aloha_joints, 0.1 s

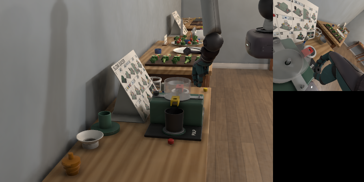R joints -9 53 12 132 79 -48 6, 352 -6 175, 1 -1 -100, 40 -92 1, 17, tips 15 30 124, 24 60 125, 7 64 125, -10 42 56, -22 41 51. Torso joints 841. Base. Camera 275 1449 603, 23 -92 -30, -97 -24 -3
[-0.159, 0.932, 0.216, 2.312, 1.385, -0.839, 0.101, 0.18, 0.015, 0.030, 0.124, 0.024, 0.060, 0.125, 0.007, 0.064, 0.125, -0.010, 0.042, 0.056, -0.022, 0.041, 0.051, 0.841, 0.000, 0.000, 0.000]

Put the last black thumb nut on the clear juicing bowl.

[-0.256, 0.968, 0.321, 2.226, 1.647, -0.912, 0.068, 0.03, 0.018, 0.057, 0.114, 0.022, 0.047, 0.120, 0.006, 0.051, 0.119, -0.011, 0.043, 0.056, -0.021, 0.041, 0.051, 0.840, 0.000, 0.000, 0.000]
